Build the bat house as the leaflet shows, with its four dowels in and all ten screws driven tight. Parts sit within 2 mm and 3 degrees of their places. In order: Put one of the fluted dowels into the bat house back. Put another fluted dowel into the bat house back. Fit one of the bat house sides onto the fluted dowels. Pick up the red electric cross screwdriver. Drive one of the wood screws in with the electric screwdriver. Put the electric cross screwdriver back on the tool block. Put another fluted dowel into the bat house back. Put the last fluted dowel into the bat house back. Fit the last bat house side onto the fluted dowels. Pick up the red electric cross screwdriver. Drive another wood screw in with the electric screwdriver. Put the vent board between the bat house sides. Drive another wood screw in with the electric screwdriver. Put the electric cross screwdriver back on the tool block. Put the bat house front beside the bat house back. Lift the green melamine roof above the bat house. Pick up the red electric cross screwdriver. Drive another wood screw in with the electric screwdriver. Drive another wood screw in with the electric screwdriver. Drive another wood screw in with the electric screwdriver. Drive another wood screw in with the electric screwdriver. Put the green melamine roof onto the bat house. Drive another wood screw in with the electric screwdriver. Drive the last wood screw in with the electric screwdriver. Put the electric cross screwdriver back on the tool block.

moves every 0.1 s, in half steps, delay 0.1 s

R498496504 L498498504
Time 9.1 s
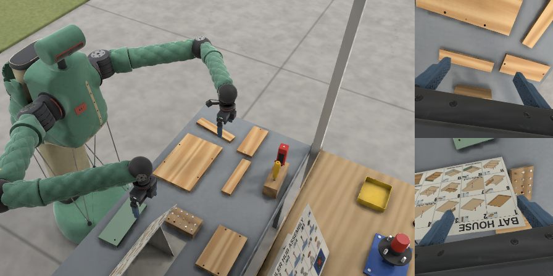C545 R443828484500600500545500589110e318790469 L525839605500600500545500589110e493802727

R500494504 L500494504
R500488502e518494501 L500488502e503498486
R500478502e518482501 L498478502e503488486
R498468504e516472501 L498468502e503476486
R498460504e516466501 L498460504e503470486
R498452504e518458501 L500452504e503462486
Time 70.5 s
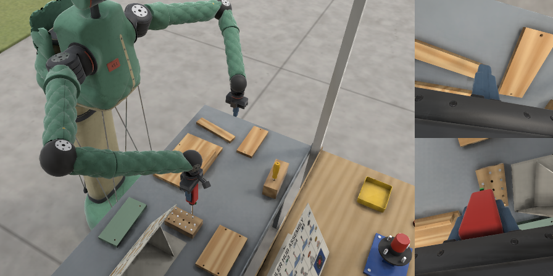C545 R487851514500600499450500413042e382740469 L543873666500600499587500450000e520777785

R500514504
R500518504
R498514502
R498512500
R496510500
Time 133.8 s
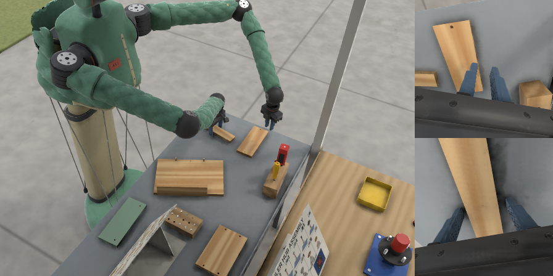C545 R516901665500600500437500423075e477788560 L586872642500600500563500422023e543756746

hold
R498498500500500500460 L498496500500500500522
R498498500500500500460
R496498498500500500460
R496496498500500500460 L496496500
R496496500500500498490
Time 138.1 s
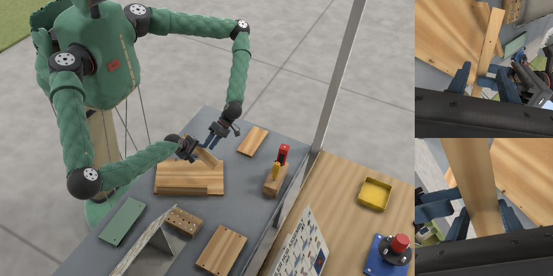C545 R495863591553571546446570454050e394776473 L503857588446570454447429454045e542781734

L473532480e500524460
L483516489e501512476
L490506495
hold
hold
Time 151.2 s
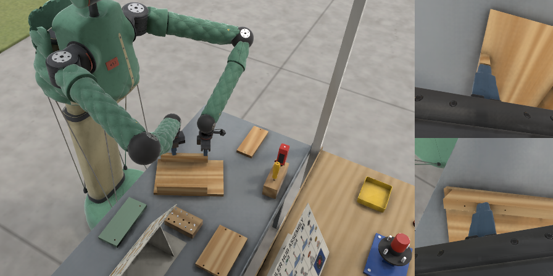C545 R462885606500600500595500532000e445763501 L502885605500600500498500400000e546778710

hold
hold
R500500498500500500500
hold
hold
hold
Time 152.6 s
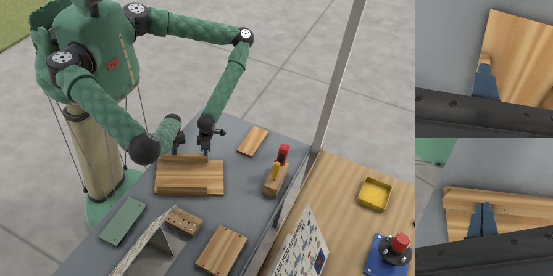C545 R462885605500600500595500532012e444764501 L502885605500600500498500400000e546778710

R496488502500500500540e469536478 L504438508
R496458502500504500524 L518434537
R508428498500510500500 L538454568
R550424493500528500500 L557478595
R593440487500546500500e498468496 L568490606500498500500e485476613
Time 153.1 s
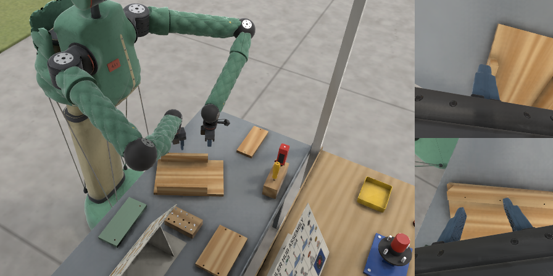C545 R464875605499600500596500527065e440764497 L508874614500600500498500400000e546770721

R621452481500560500500e506478502 L574498610e479474615
R630458476500566500500e510486509 L572498606e475476611
R636458472500570500500e515494513 L574496608500498500500e467482612
R632456474500570498500e521498517 L568494604e464482606
R630454476500568498500e527498524 L566492604e462482594
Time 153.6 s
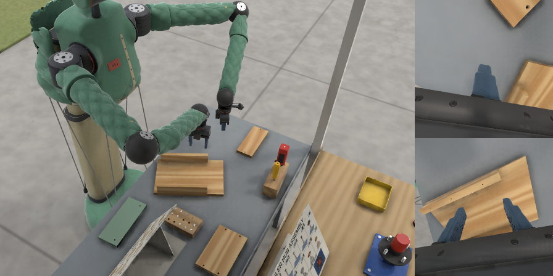C545 R496864600499600500596501472065e441758498 L527873642500600499500499400000e540763752

R632454476500568498500e534496530 L562494600
R632458476500568498500 L553494583502498500500
R634456476498568498500 L542496567
R632458474498568498500 L529496544
R632458474500568498500 L517498525
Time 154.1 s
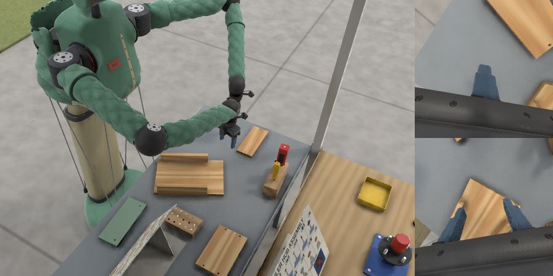C545 R532852594499600500562501421065e449755505 L541872664499600500501500400000e529760775

R630458474500568498500e553502559 L505498510
R634454474500570498500e562498572
R632454476498568498500
R628458477498566498500
R630454478498566498500
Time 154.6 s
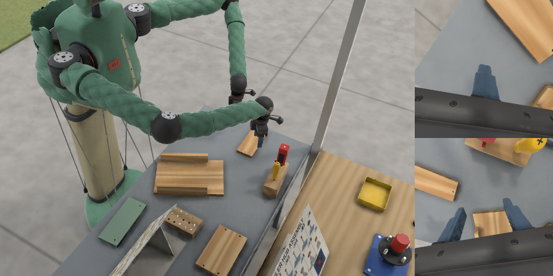C545 R570840587500600501499501400065e464753522 L543873667500600500501500400000e527759778

R624462477498566498500
R599488482498554498500
R573514484500540498500
R539530490500522498500
R512528495498508498500
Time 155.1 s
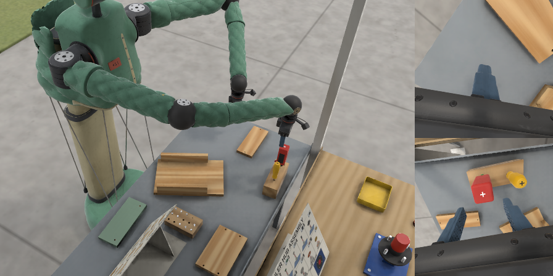C545 R593838584500600501459501409065e474756539 L543873667500600500501500400000e528759778

R496518498
hold
hold
hold
hold
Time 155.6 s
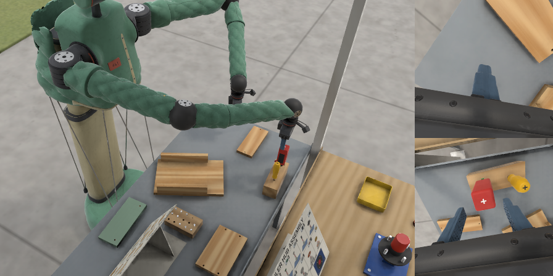C545 R594841583500600500457500410065e475758541 L543872666500600500501500400000e528759778

hold
R498510498
R498524498
R498540498500498502500
R498548498
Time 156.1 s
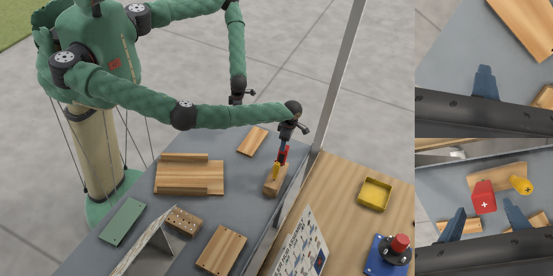C545 R594845583500600500458500409065e475760542 L543873667500600500501500400000e528759778

R496554498
R496554498
R496552500
R496552500
R496538498
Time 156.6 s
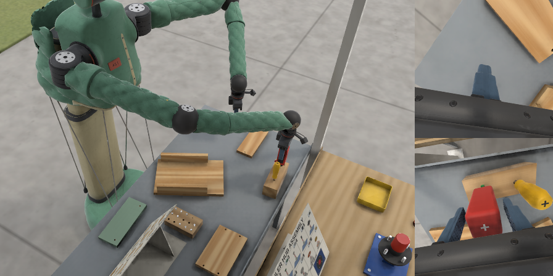C545 R594860583499600500458500409065e476769546 L543873666500600500501500400000e528759778

R496524500
R496508498
R496500498
hold
R496496500
R496496500500500500460
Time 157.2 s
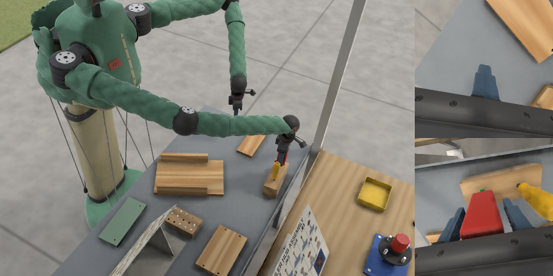C545 R594865583499600500458500409065e476773548 L543872666500600500501500400000e528759778

R496496500500500500460
R496496500500500500460
R496496500500500500460
R496496500500500500490
R496496500500500498490
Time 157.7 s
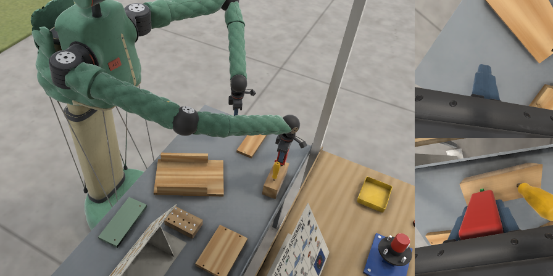C545 R595865583499600500458500409042e477773549 L543873667500600500501500400000e528759778

R496492500500500498490
R496478500
R496458500
R496430498
R494412500500500500500
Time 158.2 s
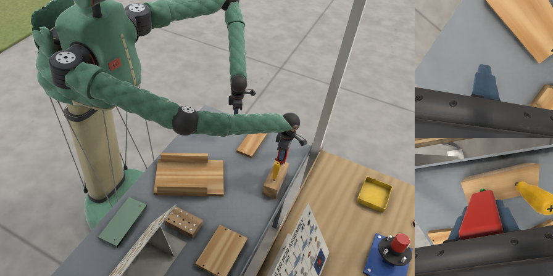C545 R594860583499600500458500409042e476771547 L543873666500600500501500400000e528759778

R482406499
R462414498
R420442491500502500500
R382476489e453472415
R359494486502504502500
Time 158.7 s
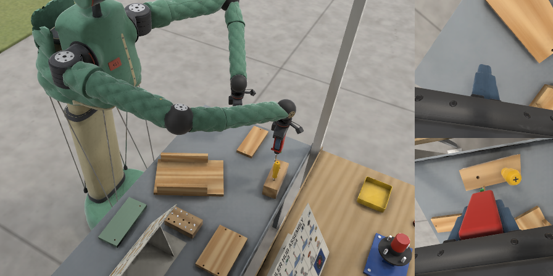C545 R583842582500600499457499410042e471758534 L543873667500600500501500400000e528759778

R354496487
R354496487500502502500
R356496490500502500500
R352498487
R355498483502502502500
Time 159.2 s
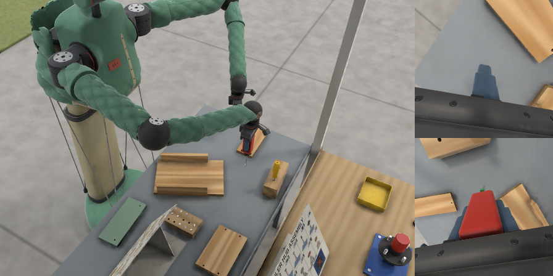C545 R547842579501600500455500411042e451750507 L543872666500600500501500400000e527759778

R358498466500504502500e422494433
R369498444500504502500e416492435
R383498417e400496430
R398496398502502502500e394500434
R406500386e391500440
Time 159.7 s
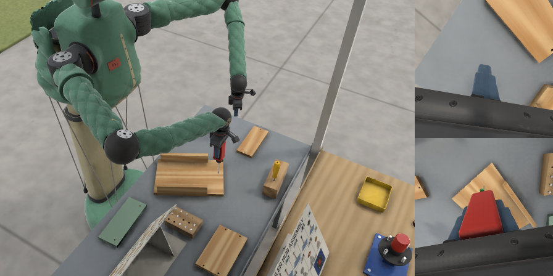C545 R515842565501600500453500412042e427746487 L543873666500600500501500400000e528759778

R413496385500504500500
R413496383
R411498381e380506457
R413496383500502502500e384500465
R418500391e395502474
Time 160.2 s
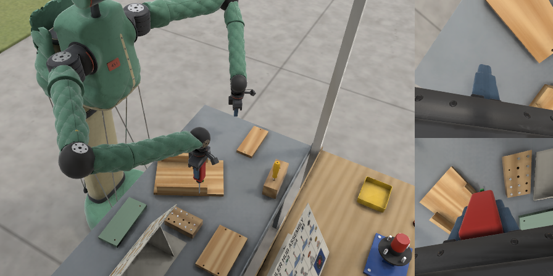C545 R491842532500600500451500413042e388745470 L543873666500600500501500400000e527760778

R435518414500502500500
R453538441498502500500
R476542469
R491530489
R498512500500500500500
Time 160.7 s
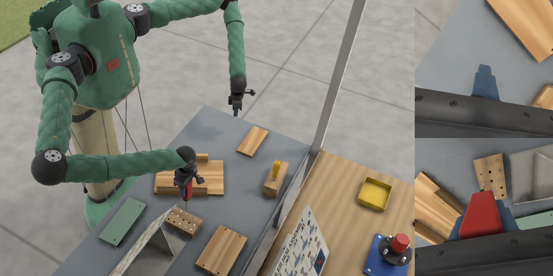C545 R481849518500600500450500413042e374748467 L543872666500600500501500400000e527759778

R498502502
hold
hold
hold
hold
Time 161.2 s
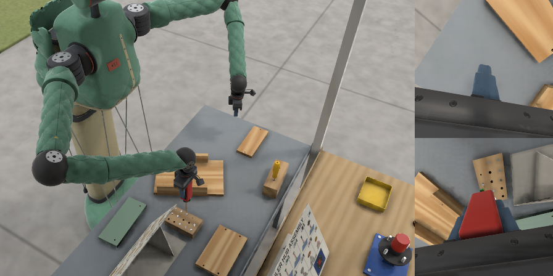C545 R481851518500600500450500413042e374749467 L543872666500600500501500400000e527759778

R500506502
R502514504
R500518504
R498516502
R498514502
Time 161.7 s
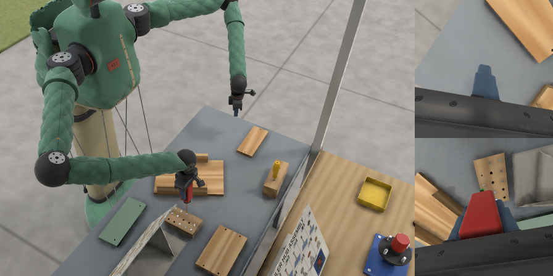C545 R481854518500600500450500413042e376751467 L543873666500600500501500400000e527759778

R498510500e520506503
R496508500e520504503
Re516504503
hold
hold
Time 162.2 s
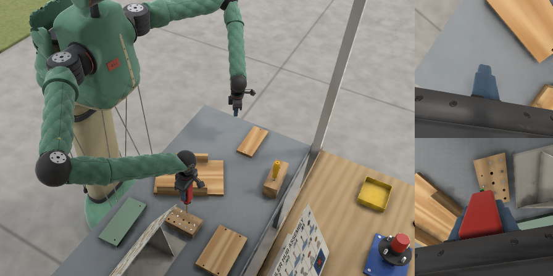C545 R481856518500600499450500413042e376751467 L543872667500600500501500400000e527759778

hold
hold
R496494500 L487496489500500500540
R496482500 L473494476500500500540
R498462500 L453494455500500500540
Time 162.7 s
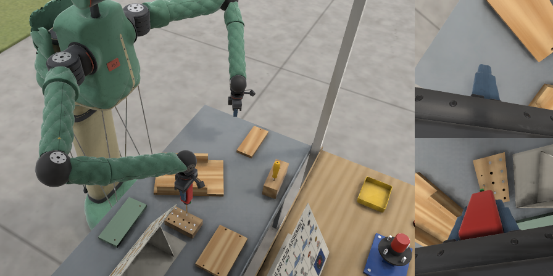C545 R481856518500600500450500413042e376751467 L542873665499600500501500400000e528759777

R498444500 L432494436500500498540e536510434
R496440500 L415496419500502498522e545512410
R496444500 L407496410e548514399
R498458500 L405496408e544524392
R500472500 L407494408e541524388
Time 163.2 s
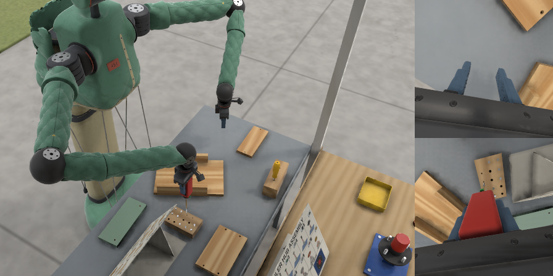C545 R481844518500600500450500413042e373747466 L523872646500600500500500400045e536762762

R500484502 L405496410498502502500e535526382
L403496408e531528376
L403496408e526530369
L405494408
L409498413500502500500
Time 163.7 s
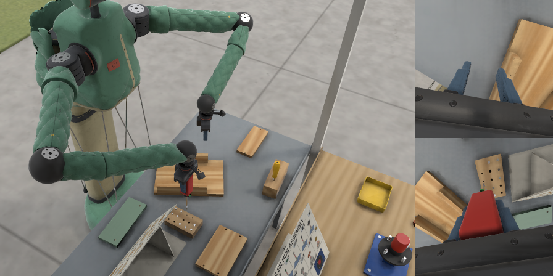C545 R481841518500600500450500413042e373745466 L499871622500600500499500400045e545768732

L415502419
L435520440
L456540463
L481540485
L492528498
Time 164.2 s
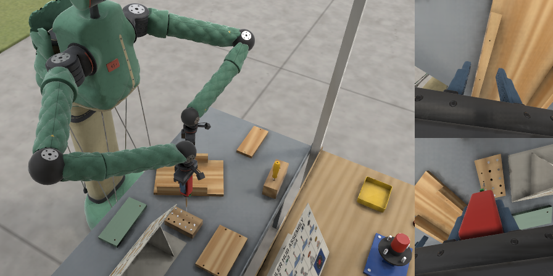C545 R481842518500600500450500413042e373745466 L483877605500600500498500400045e546777706

L500512502
hold
hold
hold
hold
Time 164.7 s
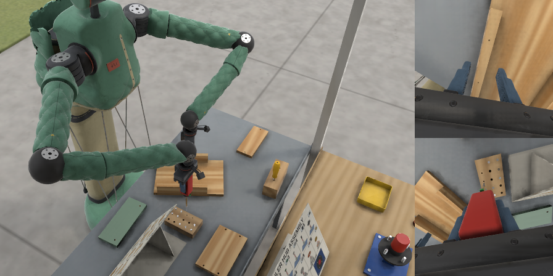C545 R481841518500600500450500413042e373745466 L483880605500600500498500400045e545780704

hold
R500494506 L500498506
R502494508 L502498508
hold
hold
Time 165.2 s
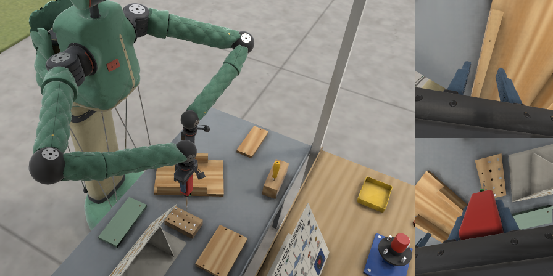C545 R482841518500600500450500413042e373745467 L483880605500600500498500400045e545780705

L498498502
hold
L498504502
L498514502e499506490
L498530502e497514488
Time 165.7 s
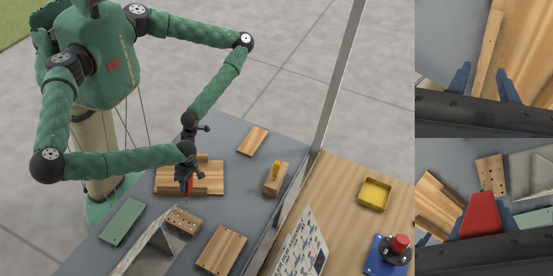C545 R481842518500600500450500413042e373745467 L483881605500600500498500400045e545781705

L498542502
L498552502
L500554502
L498550502
L500536502
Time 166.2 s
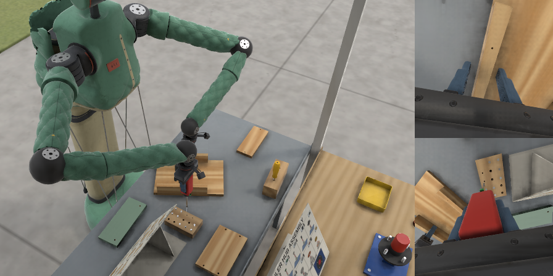C545 R482842518500600500450500413042e373745467 L483893605500600500498500400045e544787703

L498522502
hold
L500500502
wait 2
L498498502500500500460
L498498502500500500460
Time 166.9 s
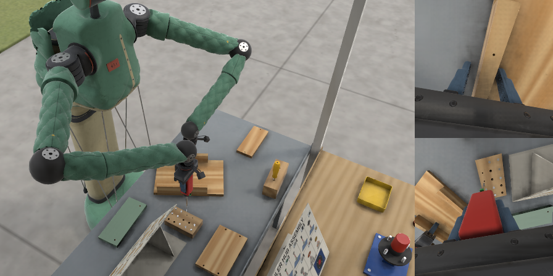C545 R481841518500600500450500413042e373745467 L483897605500600500498500400045e543790703

L500498502500500500460
L500496504500500500463
hold
hold
L500490502
L500476502
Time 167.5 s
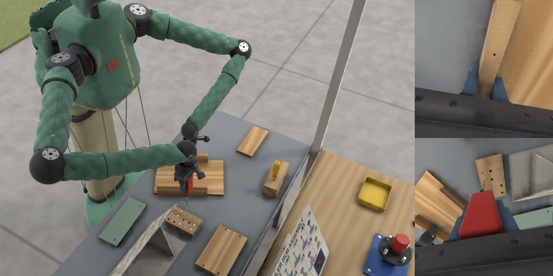C545 R482842518500600500450500413042e373745467 L483897605500600500498500400017e543790703

L498452502
L498424500e510460505
L498398498e513446515
L498390500e513442517
R498494504 L498386500e511442517
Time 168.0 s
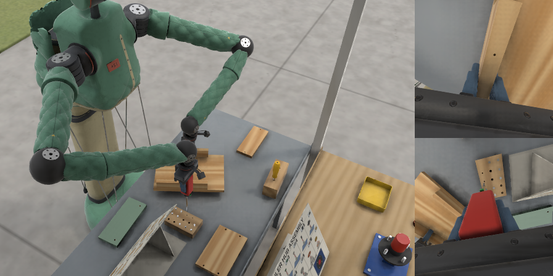C545 R482842518500600500450500413042e373745467 L483885605500600503498503400018e545782702

L498390502e509444517
L500388500e507444516
L500390500e507442518
L498390500e505444516
L498390500494496504500e505442520
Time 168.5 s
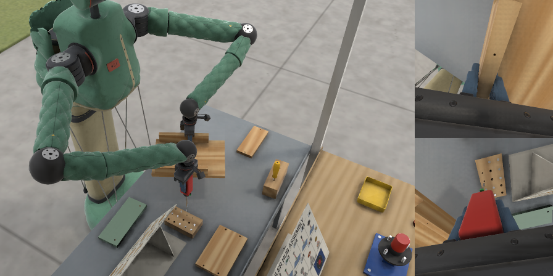C545 R481841518500600500450500413042e373745467 L483858605500600503498503400018e548767705

L500398500495490510500
L500418500499482518500
L502442500501476522500
L502462500500472526500
L504478498500472526500
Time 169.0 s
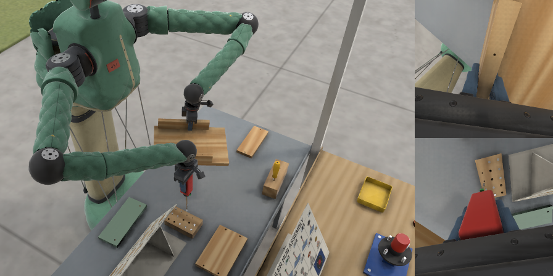C545 R481841518500600500450500413042e373745467 L482837605489599505509506401018e548756710

L502488498502472526500
L500492498502472526500
L500492500501472524500
L502494500501474524500e494528530
L502492498501474524500
